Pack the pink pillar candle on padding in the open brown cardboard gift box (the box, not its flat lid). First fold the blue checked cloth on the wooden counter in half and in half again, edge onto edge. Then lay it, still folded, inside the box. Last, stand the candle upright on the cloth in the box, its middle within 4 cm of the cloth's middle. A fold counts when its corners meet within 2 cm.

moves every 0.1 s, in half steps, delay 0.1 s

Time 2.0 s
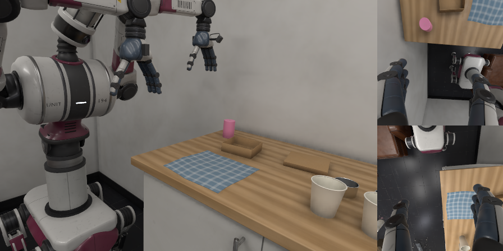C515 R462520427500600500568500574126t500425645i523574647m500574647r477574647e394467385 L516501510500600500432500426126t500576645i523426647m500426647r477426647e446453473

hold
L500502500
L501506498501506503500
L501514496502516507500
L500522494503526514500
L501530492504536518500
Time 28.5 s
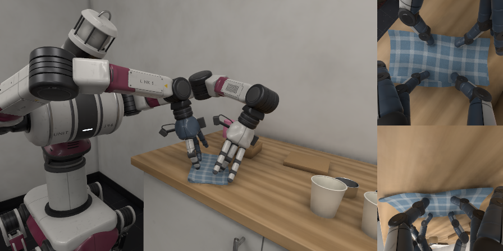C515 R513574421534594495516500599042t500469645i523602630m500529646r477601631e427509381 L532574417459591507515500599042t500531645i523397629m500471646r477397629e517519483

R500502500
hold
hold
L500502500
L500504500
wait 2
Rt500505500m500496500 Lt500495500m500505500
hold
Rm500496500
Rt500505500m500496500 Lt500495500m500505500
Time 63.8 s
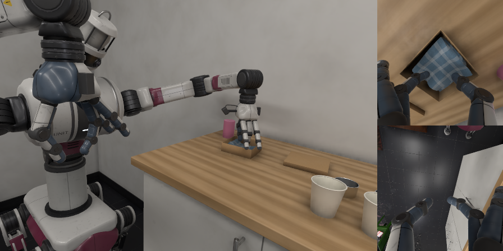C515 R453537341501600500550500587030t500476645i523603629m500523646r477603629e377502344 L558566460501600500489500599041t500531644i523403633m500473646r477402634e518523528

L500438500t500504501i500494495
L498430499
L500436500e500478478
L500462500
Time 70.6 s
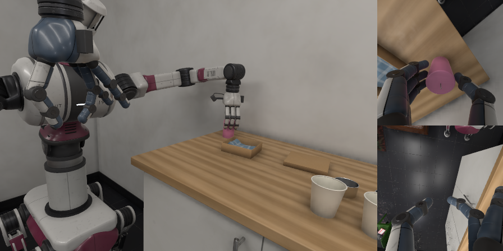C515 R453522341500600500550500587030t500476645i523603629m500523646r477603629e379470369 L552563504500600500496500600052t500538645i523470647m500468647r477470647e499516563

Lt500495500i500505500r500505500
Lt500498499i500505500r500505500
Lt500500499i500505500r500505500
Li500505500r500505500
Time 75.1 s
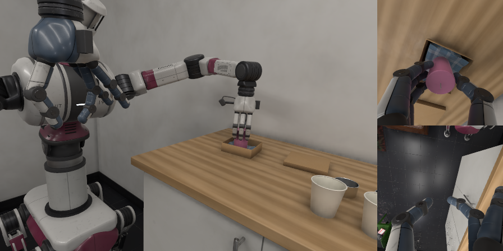C515 R453522341500600500550500587030t500476645i523603629m500523646r477603629e379470369 L556561460500600500528500596048t500534645i523478647m500468647r477478647e511501525

Lt500504500i500496500m500496500r500496500
Lt500512500i500480500m500489500r500480500
Lt500514500i500477500m500486500r500478500
Lt500510500i500482499m500490500r500482499
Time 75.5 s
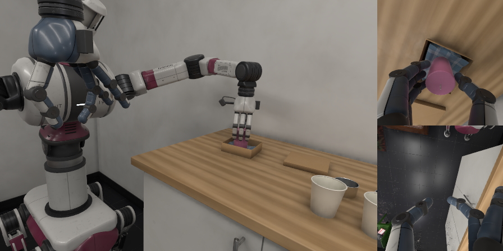C515 R453522341500600500550500587030t500476645i523603629m500523646r477603629e379470369 L556561460500600500528500596063t500541645i523467647m500461647r477466647e511501525

Lt500504500i500491499
Lm500499500
Lr500499500
L500496500
L500478500
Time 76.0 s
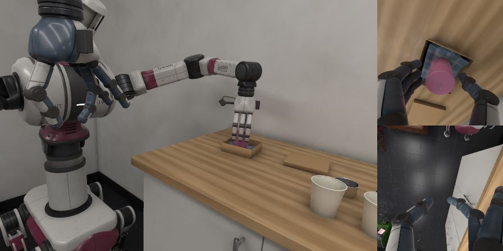C515 R453522341500600500550500587030t500476645i523603629m500523646r477603629e379470369 L556561460500600500528500596076t500548645i523454647m500454647r477454646e510501525

L500460500
L500450500e495486496
L497448501e498488493
L490448505
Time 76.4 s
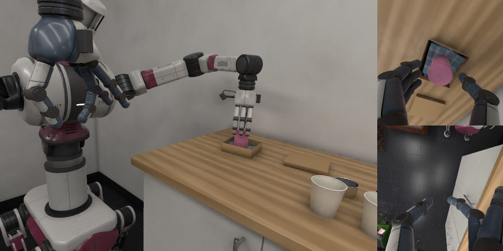C515 R453522341500600500550500587030t500476645i523603629m500523646r477603629e379470369 L556554460500600499528500596076t500548645i523454647m500454647r477453647e510499525

L477448511
L459448519
L444450524
L439452526
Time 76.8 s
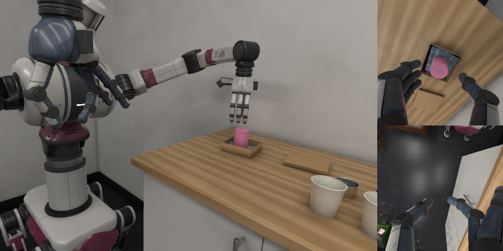C515 R453522341500600500550500587030t500476645i523603629m500523646r477603629e379470369 L551542462501600499528500596076t500548645i523454646m500454647r477453647e508495529

L439454526
L437454525e487494536
L441456525
L464472516
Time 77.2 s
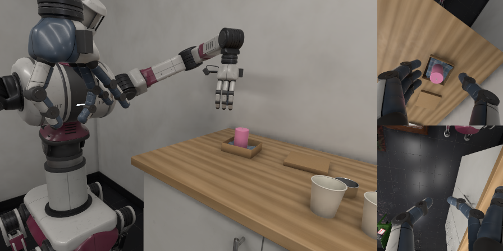C515 R453522341500600500550500587030t500476645i523603629m500523646r477603629e379470369 L539533467501600499528500596076t500548645i523454646m500454647r477453647e504492538

hold
hold
L500502500
hold
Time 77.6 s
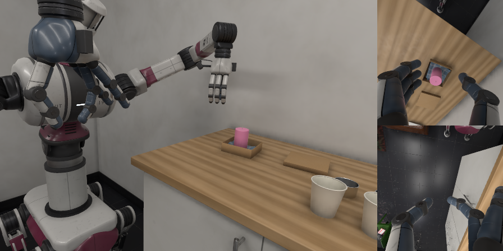C515 R454523341500600500550500587030t500476645i523603629m500523646r477603629e379470369 L533528470501600500528500596076t500548645i523454646m500454647r477453647e503492540

hold
hold
hold
hold
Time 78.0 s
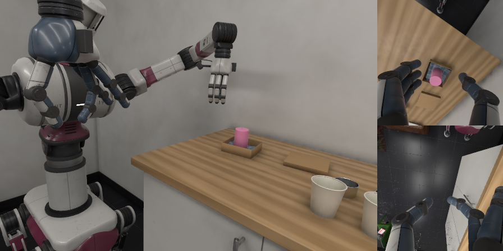C515 R453522341500600500550500587030t500476645i523603629m500523646r477603629e379470369 L533528470500600500528500596076t500548645i523454646m500454647r477453647e503492540

hold
hold
hold
hold
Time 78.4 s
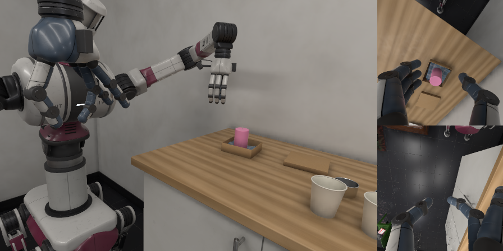C515 R453522341500600500550500587030t500476645i523603629m500523646r477603629e379470369 L533528470500600500528500596076t500548645i523454646m500454647r477453647e503492540

hold
hold
hold
hold
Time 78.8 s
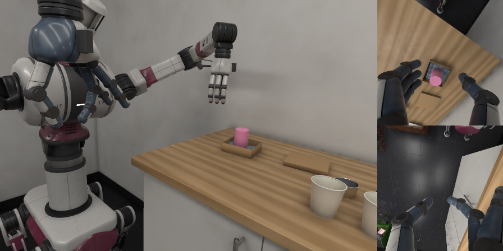C515 R453522341500600500550500587030t500476645i523603629m500523646r477603629e379470369 L533528470500600500528500596076t500548645i523454646m500454647r477453647e503492540

done
